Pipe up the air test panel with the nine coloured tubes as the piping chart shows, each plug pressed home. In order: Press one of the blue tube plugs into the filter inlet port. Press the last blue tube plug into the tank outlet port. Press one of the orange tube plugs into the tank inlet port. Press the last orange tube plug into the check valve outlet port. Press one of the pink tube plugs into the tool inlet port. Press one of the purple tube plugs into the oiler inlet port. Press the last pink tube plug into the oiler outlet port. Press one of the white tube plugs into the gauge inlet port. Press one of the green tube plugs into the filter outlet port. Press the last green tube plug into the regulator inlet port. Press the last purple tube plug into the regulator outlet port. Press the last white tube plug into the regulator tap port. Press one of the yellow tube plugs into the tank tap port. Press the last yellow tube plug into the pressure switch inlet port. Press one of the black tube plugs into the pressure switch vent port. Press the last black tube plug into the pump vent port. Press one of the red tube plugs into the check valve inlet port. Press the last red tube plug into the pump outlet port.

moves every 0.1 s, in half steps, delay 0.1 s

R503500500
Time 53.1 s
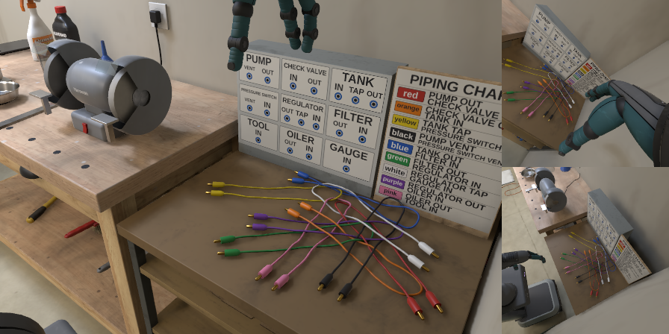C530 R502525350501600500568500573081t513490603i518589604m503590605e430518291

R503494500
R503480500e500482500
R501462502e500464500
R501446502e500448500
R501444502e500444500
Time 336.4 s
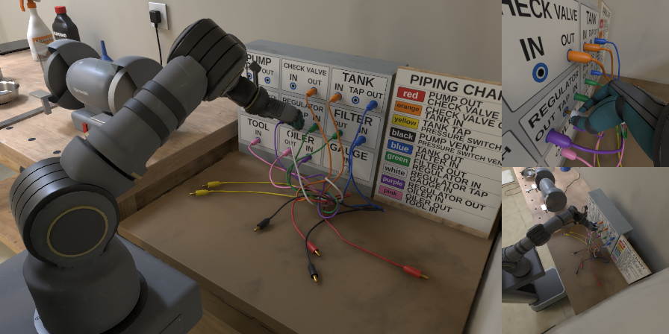C530 R524600467542574553579500438004t516527604i513548606m506538553e482537384

Rt502510497i502489496
Rt502512497i502487495
Rt503514496i503485494
Rt502516495i503483493
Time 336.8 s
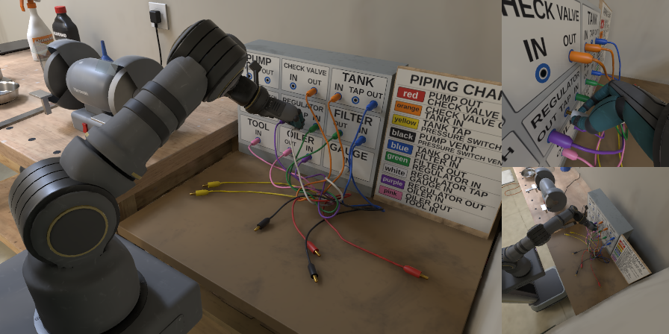C530 R524599467542574553579500438003t516527604i513548606m506538553e482538384

R502498503t503519493i504480491
R504496507500502500500i504479490
R505496511500504500500
R507496515500508500500
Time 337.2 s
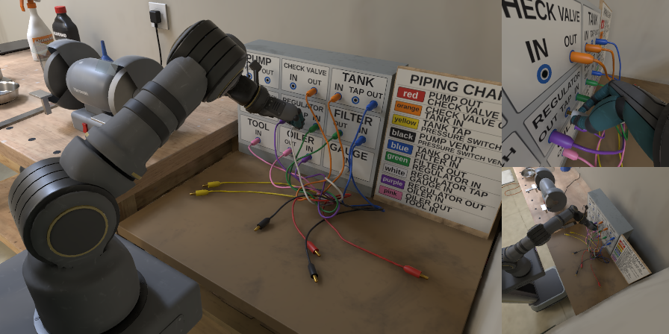C530 R524599467542574553578500438003t516528604i513548606m506538553e482538385

R508498516502512499500
R508498516502514499500
R509500518502514499500
R511500517500510500500
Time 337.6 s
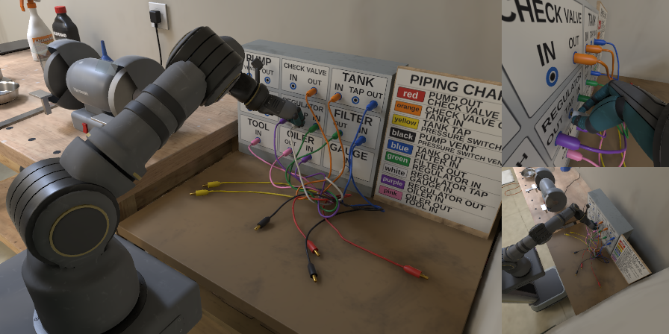C530 R525599469546574549573500432002t514528604i513548606m506538553e480541389

R511500517500506500500
hold
hold
Rt507518493i504479491
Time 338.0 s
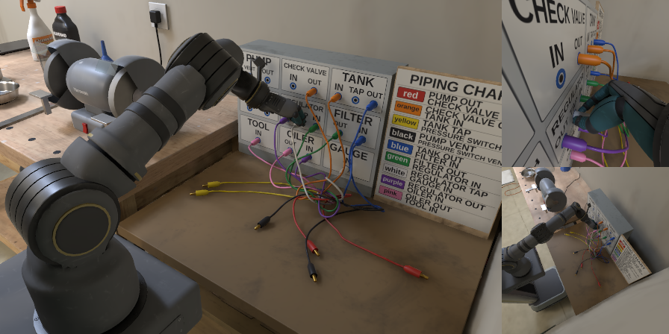C530 R526599470547574548571500430002t514529604i513549606m506538553e480543390

R505500508502500499500
hold
Rt506513496i503483494
Rt502504499i501494498
Rt500499500i500500499
Rt500498500i500500499
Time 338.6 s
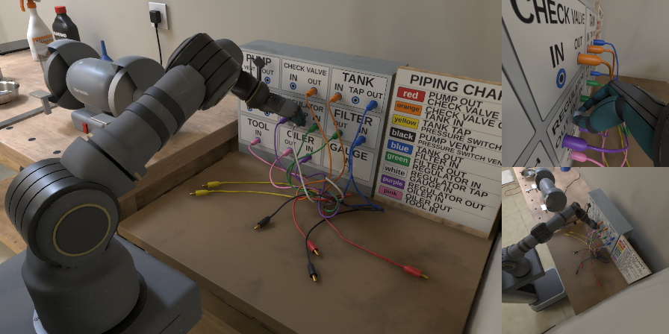C530 R526599470548574548571500430003t513529604i513550606m506538553e480543391

Rt501497500i500501499
Rt502496501i500501500
Rt503492501i500506500m500500501
Rt503486501i500510499m500500503
